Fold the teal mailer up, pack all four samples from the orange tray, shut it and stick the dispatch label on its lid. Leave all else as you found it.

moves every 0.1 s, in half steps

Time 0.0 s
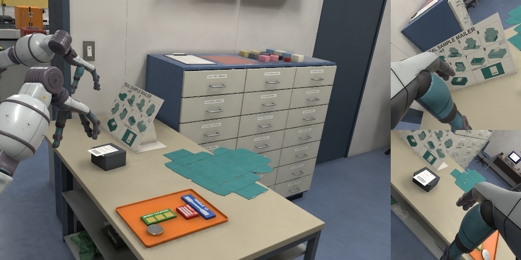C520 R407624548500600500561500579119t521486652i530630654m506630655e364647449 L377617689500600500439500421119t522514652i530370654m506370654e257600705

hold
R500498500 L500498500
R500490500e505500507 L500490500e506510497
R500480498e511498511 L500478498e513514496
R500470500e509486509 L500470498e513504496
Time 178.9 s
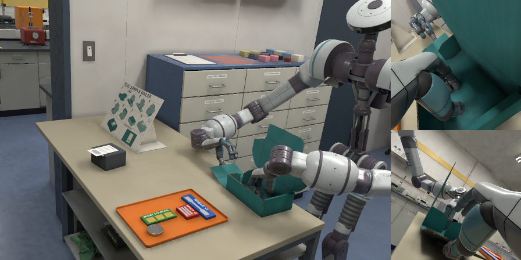C520 R554674639542554427527416453081t521507653i530608655m505609654e600647763 L582685580501600500539499408031t522468653i530418654m505417654e697635535

R491476483502498501500 L501528498t498498500i500497501
R490464478503498502500 L501530498
R494458475 Lt497497500i500496501
R499452474502502501500e489488507
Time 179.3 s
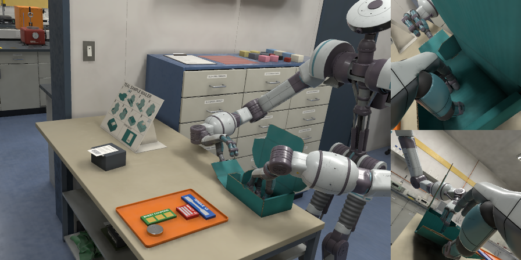C520 R554669636542556428528417452081t522507653i530608655m505609654e597646761 L582685580501600500539499408031t522468653i530418654m505417654e697635535

R508444470500504500500t499502500e492488514
R515440467498506499500e496490511 Li501496502
R519438460497506501500e499494506
R523444449499506502500t499502500e497498498 Li501495502
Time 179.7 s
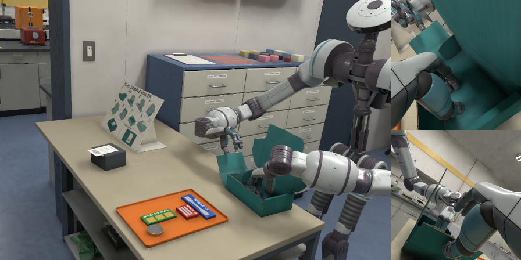C520 R557655629539556427527417451081t522507653i530608655m505609654e596643764 L582685580501600500539499408030t522468654i530419654m505417654e697635535

R530454441500506500500e494502490
R533462436498504499500e495506481 Lt496496499i500494501
R532470433e495510474
R529484438498502499500t500502500e496512472 Li500493501
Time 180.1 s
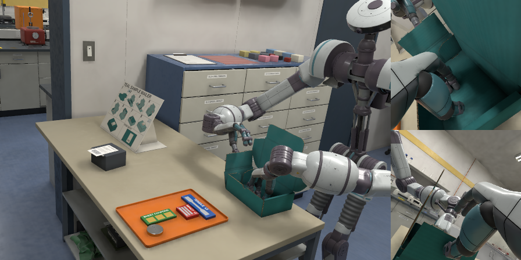C520 R564647617538556426525417450081t521507653i530608655m505609654e594644760 L582685580501600500539500408030t522468653i530418654m505417654e697635535

R524492451
R515496467
Rt500502500
hold
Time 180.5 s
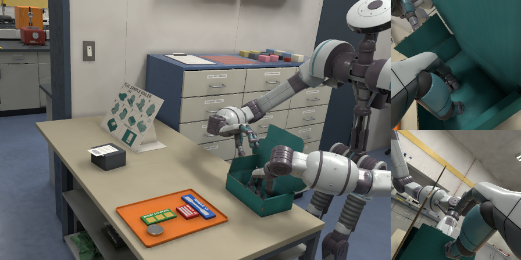C520 R569645608537556426525417450080t521508653i530608655m505609654e594646756 L582685580501600500539500408030t522467653i530417654m505417654e697635535

Li501494502
Lt496497499
hold
Li501493502
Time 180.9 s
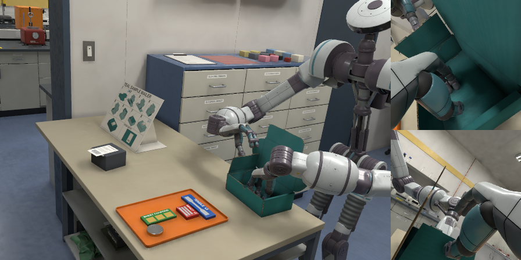C520 R569645609537556426525417450080t521508653i530608655m505609654e594646756 L582685580500600500539500408029t521467653i530418654m505417654e697636535

R494504494 Lt496497500
Li501492502
Lt497498500
R495502497
Lt497499500i500492502
Rt500502500i500499500m501499500
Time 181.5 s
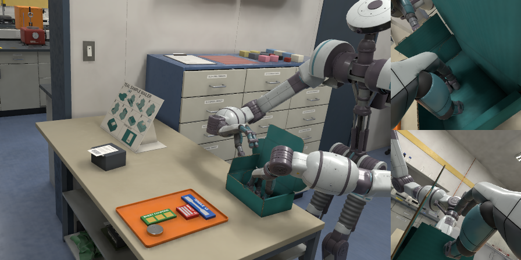C520 R569645608537556426525417450080t521509653i530608655m505609654e594646755 L582685580500600500539500408028t521466653i530418655m505417654e698635535

R489506510500502500500t500505500i500495500m501495500 Lt497500500i500491502
R479512527502504501500t500508500i500492500m500492500
R469516549502508501500t500510500i500490500m500490500
R463520564502510501500t500511500i500489500m500489500e516486551
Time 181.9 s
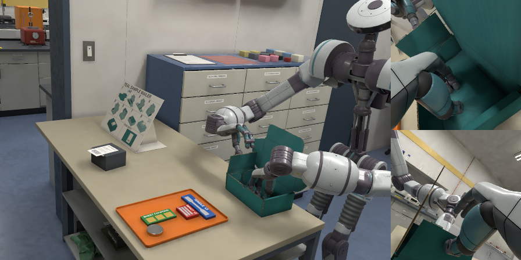C520 R565647614534557425524418449065t521516653i530601655m506601654e596645760 L582685580500600500539500408028t521466653i530418655m505417654e698635535

R459522573502510501500t500497500i500489500m500489500e518482557 Lt498501499i500490501
R456520576503510499500i500489500m500489500e519482555
R456524579503510499500i500490500m500489500e522484554 Lt498501500
R458524580503512499500t500510499i500498499m500500499e524484554 Lt499502501i500491502
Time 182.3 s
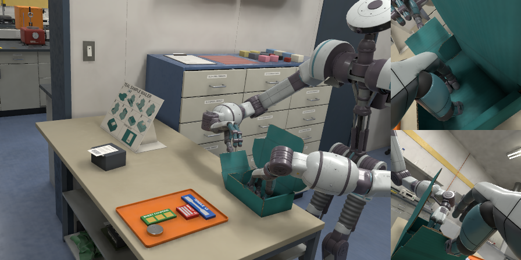C520 R556651631528558423520418446053t521514653i530587655m506587655e600642773 L582685580500600500539500408029t521466652i530417654m505417654e698636535

R465526572502510501500t501526497i500492498m500498498e522484545 Lt501498500i500499501
R474528561t500502500i500498500m500498500e518488533 Lt501494499i500503500m500502500
R481538552t500496501m500497501 Lt501491498i500505499m500503499
R486546547503500499500t500494501m500498501
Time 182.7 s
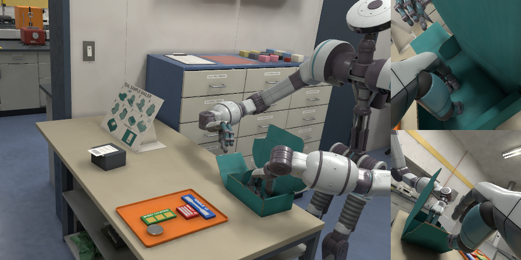C520 R550657645524558422518419445040t521523653i530583654m506585654e604639781 L582685580500600500538500408028t521467653i530418654m505418654e697635535

R490544541t500505500 Lt501492499
R491534532t500507500m500499500 Lt501494499i500503500
R493522517t500506500 Lt501496500i500502500m500499501
Rt500505500 Lt501497500i500501500
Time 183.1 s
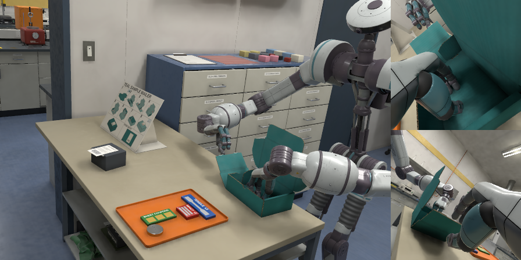C520 R549664652524559423518419444035t522528653i530583654m506584654e607640783 L582685580500600500538500408025t521465652i530419654m505419653e697636535

Rt500505500i500497500m500499500 Lt501498500
Rt501517496i500489497m500494498 Lt501499500
Rt500501500i500501500m500500501 Lt501500500i500500501m500499500
Ri500504501m500502501 Lt500501500
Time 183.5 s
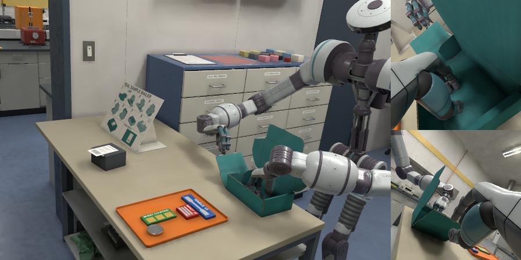C520 R549664652524559423518419444018t522540651i530577653m506580653e607640782 L582685580500600500538500408025t521465652i530419654m505419654e697635535

R499512497t499495502i500504502m500501501 Li500499501
R501532494t500501500i500499500e504510493 Lt500501501
R504546489t500500501i500499500e505516487
R508542482t500501500e505518484 Lt500500501
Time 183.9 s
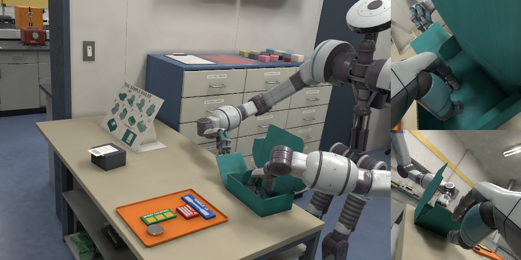C520 R550670651524559423518419444026t522535653i530581654m506581655e608642781 L582685580500600500538500408026t521465653i530419654m505418654e697636535

R514530471500498500500t499500500e506518482
R524518456e500516479
R527506446500496500500 Lt500501500
R526500448500494500500
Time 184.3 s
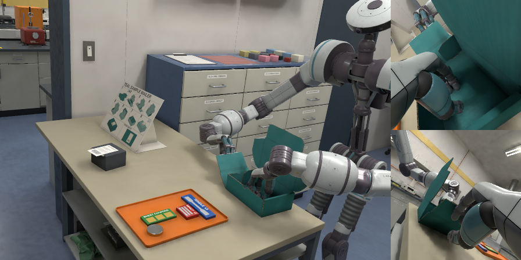C520 R555673643526559423519419445026t521535653i530581655m506581654e608646776 L582685580500600500538500408026t521465653i530419654m505418654e697635535

R521496457498494499500
R512482468495492497500
R509472473493490496500 Lt500501501
R512474468497488498500e479500476
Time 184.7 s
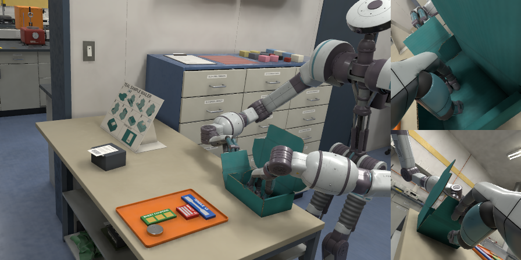C520 R559669636531556423521417448026t521535653i530581655m506581654e607648771 L582685580500600500538500408026t521465652i530420654m505418654e697636535

R518480457498490499500t501500500e477500475
R519486451500490500500
R522492450500492500500
R522498450500492500500m500501500 Lt500502500
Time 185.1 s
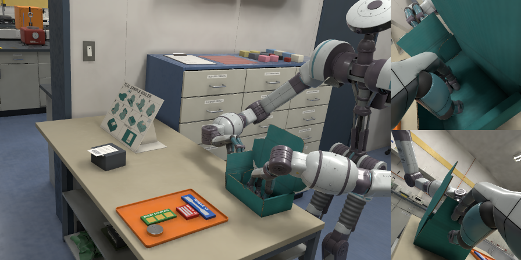C520 R564666627537555425525417451026t522535653i530581655m506581654e603649765 L582685580500600500538500408026t521465653i530419654m505418654e697636535

R520504454500492500500
R519508456504492500500e483502469
R516510461513492505500e473486482 Li500498501
R513510470527494513500e457464498 Lt500500501
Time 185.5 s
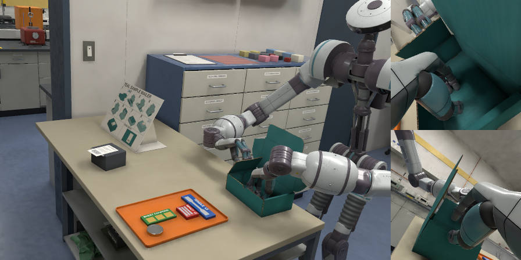C520 R569666618540559430529419449025t522535653i530580654m506582654e599649758 L582685580500600500538500408026t521465652i530420654m505418654e697636535

R509512477536496521500
R505510487535500520500m500499500
R502510492526502515500
R500508496515500506500
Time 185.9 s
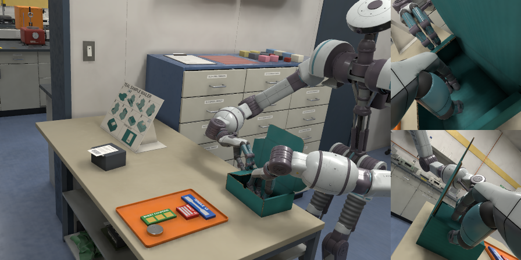C520 R571668616531578446540437433027t522535653i530581655m506583655e590640760 L582685580500600500538500408026t521464653i530419654m505418654e697636535

Rm500497500 Lt500502500
hold
R496504500500500500500m500497500
hold
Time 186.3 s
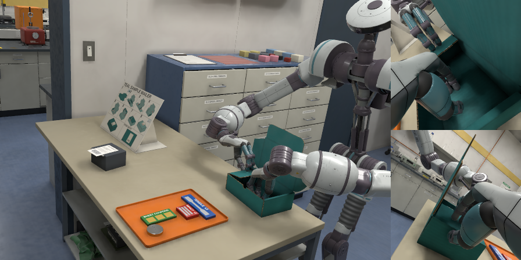C520 R571668616531579447540439432027t522535653i530581655m506583655e589639760 L582685580500600500538500408026t521465652i530420654m505418654e697636535

Rm500496499
R497506498m500496499
R498508496504500500500t500503500i500497500m500495499
R499510495511500504500t500506499i500496499m500496499
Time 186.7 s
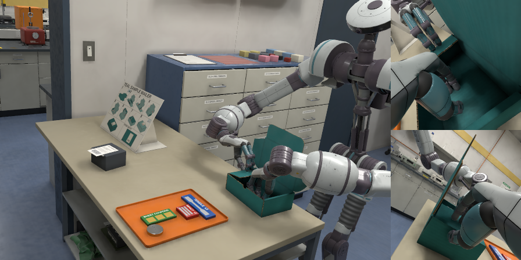C520 R571669616531580448541440432026t522536653i530581655m506582655e589639759 L582685580500600500538500408026t521465652i530420654m505418654e697636535

R500512493523500511500t501515496i500490497m500493497
R502512489536500521500t501514496i500491497
R503516488540500523500t501506498i500497499m501495498e447444483
R502520489534500517500t500498500i500500501m500499500
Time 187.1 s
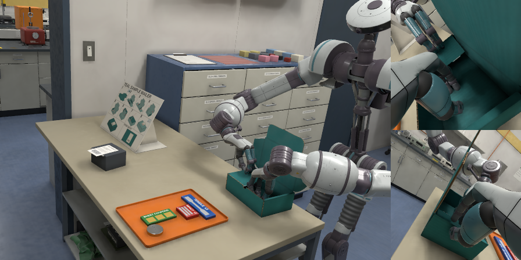C520 R571671615519592467547462421012t522544651i530575653m506578653e581630757 L582685580500600500538500408026t521465652i530420654m506418654e697636535

R499532495518500508500t500497501i500501501m500500501
R497542498501500498500
R495544504494500494500
R493538505495500497500t500502500i500496499
